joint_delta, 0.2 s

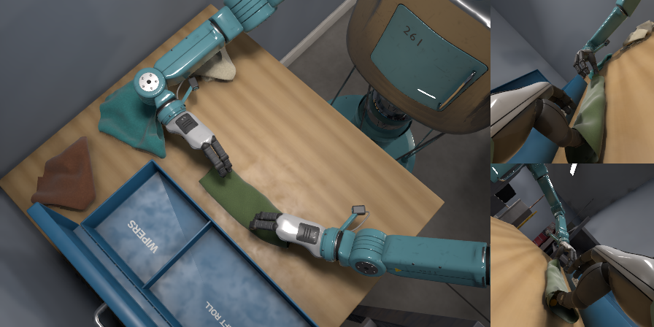R joints 46 24 -16 50 108 -87 -93, 543 -178 903, 8 67 -74, 8 74 67, 42, tips 15 18 125, 21 75 125, 4 76 125. L joints 86 26 -117 79 61 11 22, 565 -6 884, 24 -44 -86, -41 76 -50, 48, tips 15 -15 125, 21 -78 125, 4 -78 126. Torso joints 318. Base. Camera 700 41 1773, -22 -20 -96, -69 72 1

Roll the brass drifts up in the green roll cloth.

R506496499477498495485501t500500500i500500500m500500500 L500500500500500500500499t500499500i500500500m500501500 B500500500
